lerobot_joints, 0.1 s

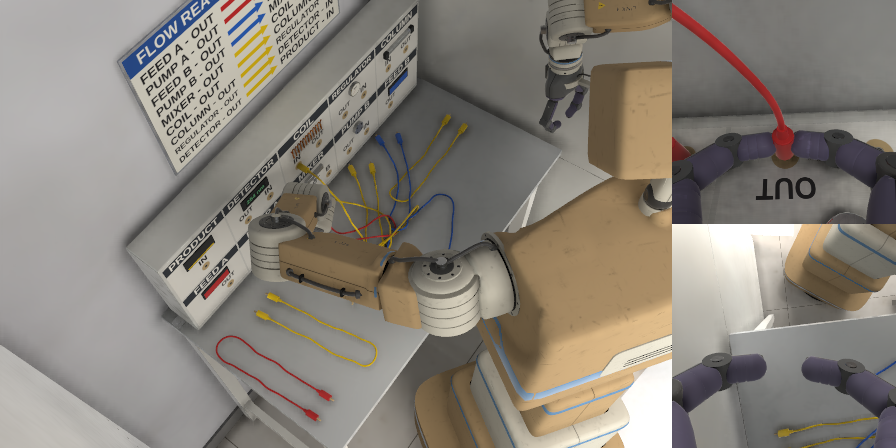R joints 109 0 -125 72 -72 37 43, 405 -148 231, -19 -9 -98, -42 91 0, 22, tips 0 -20 130, 0 19 130. L joints 69 48 -109 79 -39 -35 60, 473 454 34, 42 28 -87, -56 83 0, 8, tips 0 12 129, 0 -12 130. Torso joints 661. Base. Camera -323 472 1390, 50 -8 -86, -31 -95 -9
{"right_j1.pos": 108.7, "right_j2.pos": -0.2, "right_j3.pos": -124.6, "right_j4.pos": 71.8, "right_j5.pos": -72.0, "right_j6.pos": 36.7, "right_j7.pos": 42.9, "right_grip.pos": 18, "right_thumb_x.pos": 0.0, "right_thumb_y.pos": -19.7, "right_thumb_z.pos": 129.9, "right_index_x.pos": 0.0, "right_index_y.pos": 19.3, "right_index_z.pos": 130.2, "left_j1.pos": 69.2, "left_j2.pos": 47.6, "left_j3.pos": -109.2, "left_j4.pos": 79.2, "left_j5.pos": -38.6, "left_j6.pos": -34.6, "left_j7.pos": 60.0, "left_grip.pos": 6, "left_thumb_x.pos": 0.0, "left_thumb_y.pos": 12.1, "left_thumb_z.pos": 129.3, "left_index_x.pos": 0.0, "left_index_y.pos": -12.1, "left_index_z.pos": 130.0, "t1.pos": 660.8, "forward.pos": 0.0, "left.pos": 0.0, "turn_left.pos": 0.0}

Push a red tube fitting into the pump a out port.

{"right_j1.pos": 108.7, "right_j2.pos": -0.4, "right_j3.pos": -124.7, "right_j4.pos": 71.6, "right_j5.pos": -72.0, "right_j6.pos": 36.8, "right_j7.pos": 42.8, "right_grip.pos": 18, "right_thumb_x.pos": 0.0, "right_thumb_y.pos": -19.6, "right_thumb_z.pos": 129.8, "right_index_x.pos": 0.0, "right_index_y.pos": 19.9, "right_index_z.pos": 130.0, "left_j1.pos": 69.4, "left_j2.pos": 47.2, "left_j3.pos": -109.1, "left_j4.pos": 77.3, "left_j5.pos": -38.2, "left_j6.pos": -33.5, "left_j7.pos": 59.0, "left_grip.pos": 0, "left_thumb_x.pos": 0.0, "left_thumb_y.pos": -6.9, "left_thumb_z.pos": 115.3, "left_index_x.pos": 0.0, "left_index_y.pos": 16.9, "left_index_z.pos": 106.0, "t1.pos": 660.8, "forward.pos": 0.1, "left.pos": 0.0, "turn_left.pos": 0.0}
